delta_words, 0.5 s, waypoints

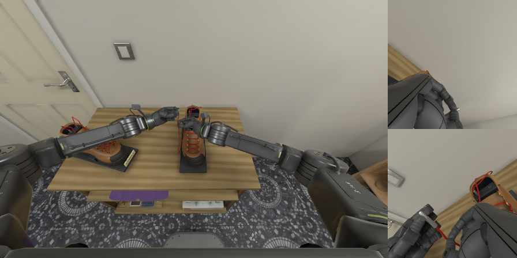R -72 459 416, -98 15 8, 14 40 91, 0, tips 14 33 91, 16 43 92, 5 37 55, -8 34 50, -18 34 45. L -57 405 430, 99 -13 -4, -8 -35 -93, 0, tips 15 -32 90, 16 -44 92, 5 -37 54, -8 -35 48, -18 -35 44. Base. Head 0 50. Camera 718, 0 77 64, 100 0 0

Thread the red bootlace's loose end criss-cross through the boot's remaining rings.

R right 4 up 2 near 1 open 1t501506497i501495496m500501499r500502498l500500499 L right 0 open 1t500496498i501504498m500500501r500500500l500500500 B500500500 E500500
